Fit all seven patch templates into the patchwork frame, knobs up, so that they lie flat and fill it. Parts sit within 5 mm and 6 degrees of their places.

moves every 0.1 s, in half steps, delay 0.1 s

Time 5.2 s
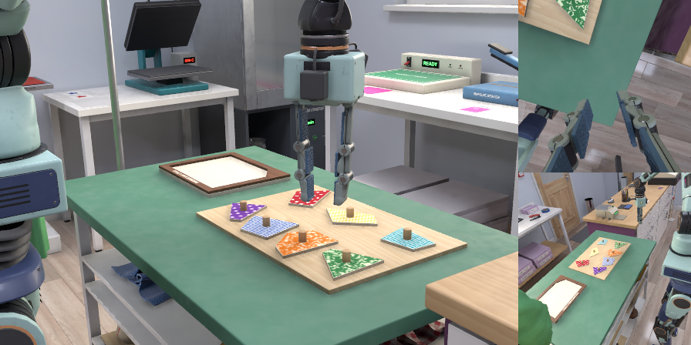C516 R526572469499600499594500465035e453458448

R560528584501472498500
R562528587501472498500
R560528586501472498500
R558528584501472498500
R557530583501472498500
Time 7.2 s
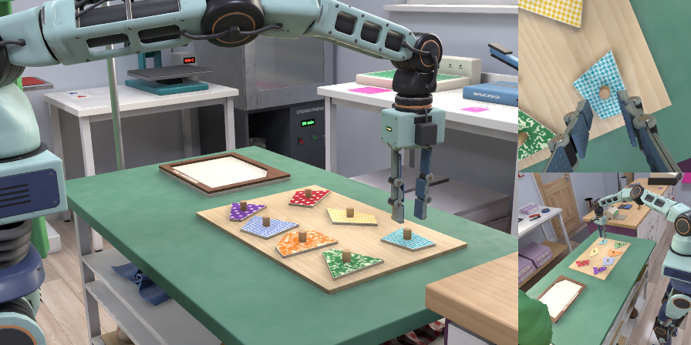C516 R567603528500600500594500535035e491511490

R499544508500498500500
R501528503501498498465
R498516499
hold
hold
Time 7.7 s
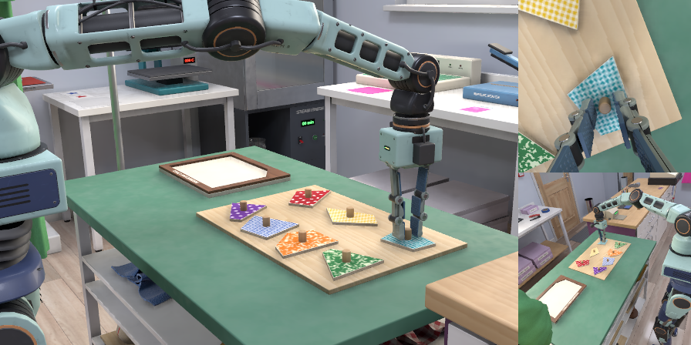C516 R566611529500600500593500536014e491515491

R502500501
hold
hold
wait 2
R500478500
R497458503500502500500
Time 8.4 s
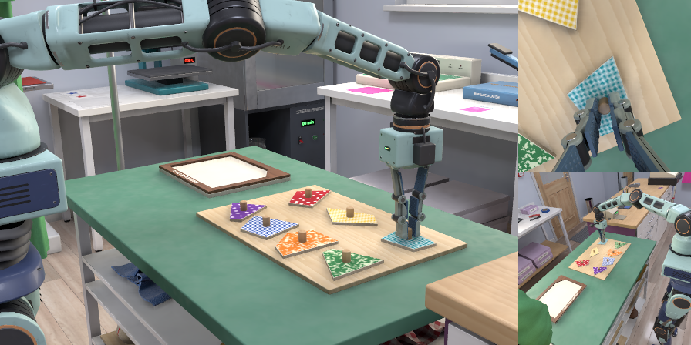C516 R567611529500600500593500536013e491514491

R484446515500508500500
R468452535499516502500e491452497
R449464558499524502500e490452505
R433480576499530502500e487452519
R424492583499534502500e484454526
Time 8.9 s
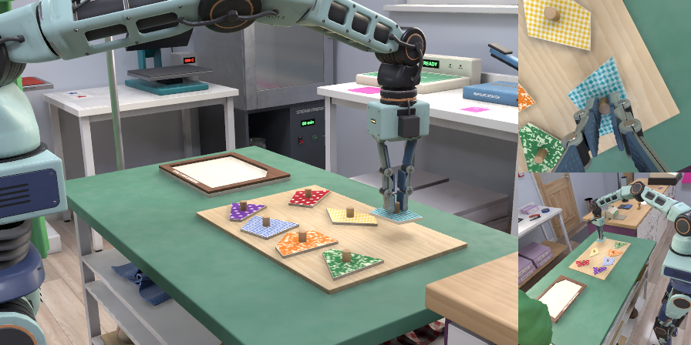C516 R560599537500600500597499525013e489504490

R424498583500536500500e486462531
R424500583500536500500
R427500582499536502500
R424500585499536502500
R426500585500536500500
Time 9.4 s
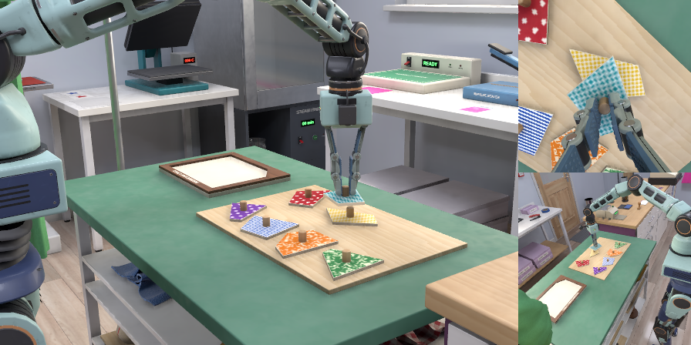C516 R537598562500600500599500489013e484492503

R427500582500536500500
R427498582502536501500e479488550
R426500583502536501500e478492554
R426500585500534500500e472494558
R426500583500534500500e471498562
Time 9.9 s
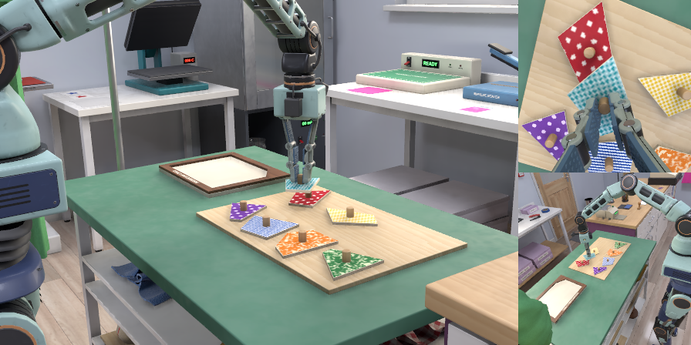C516 R516599585500600500590500456013e477488519

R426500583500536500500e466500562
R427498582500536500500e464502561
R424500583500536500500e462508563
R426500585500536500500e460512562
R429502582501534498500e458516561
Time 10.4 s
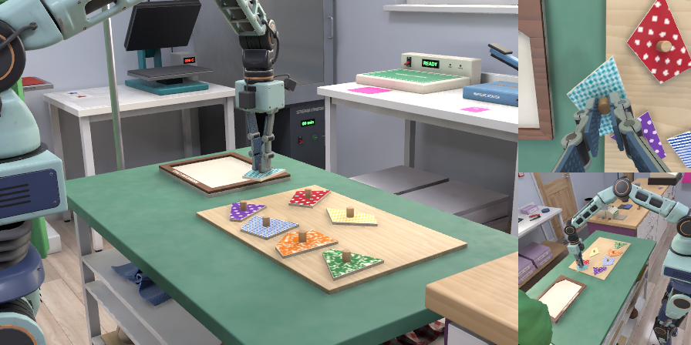C516 R495599608500600499570500428013e466490536

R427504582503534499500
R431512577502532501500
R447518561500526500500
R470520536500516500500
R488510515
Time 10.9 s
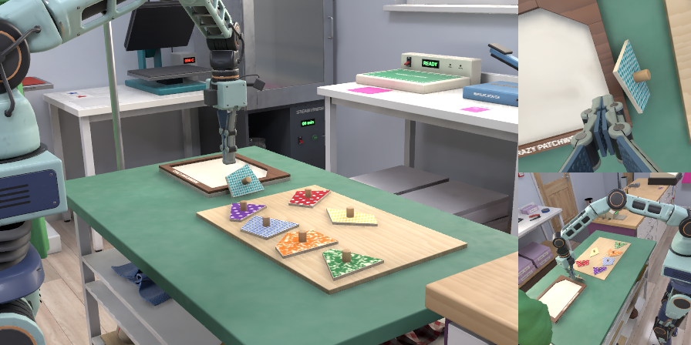C516 R478601627500600499547499412000e456497551

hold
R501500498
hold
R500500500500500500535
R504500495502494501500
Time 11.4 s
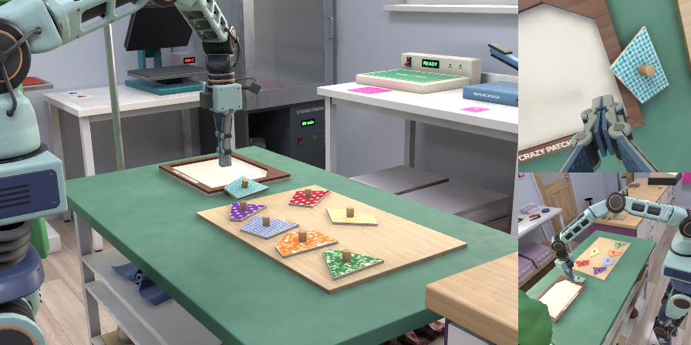C516 R477602628500600500546500411000e456497550

R511500489505482504500
R520492480512466507500
R526486471518452509500
R531486462522444508500
R533492463525442507500
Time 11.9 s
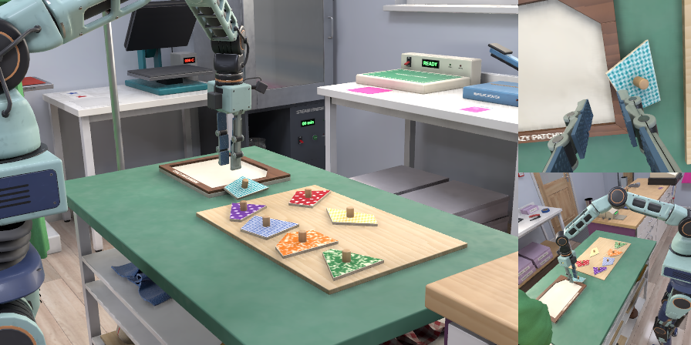C516 R482600623494599509569511429035e466492538

R535500464526442505500
R532504467526444503500
R526508471523452502500
R518510479517468500500e535528451
R511514489509482499500
